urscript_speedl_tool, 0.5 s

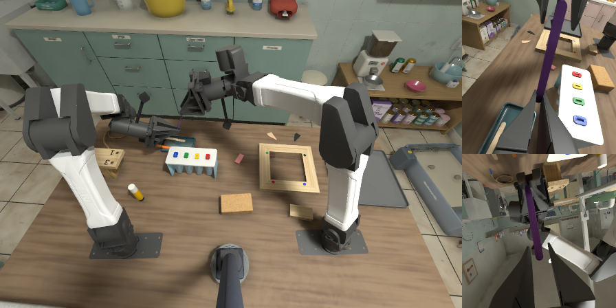R -144 416 480, -97 24 -5, 5 1 -100, 26. L -185 504 480, 91 40 5, 5 2 -100, 9. Camera 637, 0 80 60, 100 0 0

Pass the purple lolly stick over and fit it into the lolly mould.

speedl(in_tool([-0.002, -0.002, 0.004, 0.00, -0.01, -0.01]), a=5) # right
rq_move(255) # right
speedl(in_tool([0.000, 0.000, 0.000, 0.00, 0.00, 0.00]), a=5) # left
rq_move(255) # left
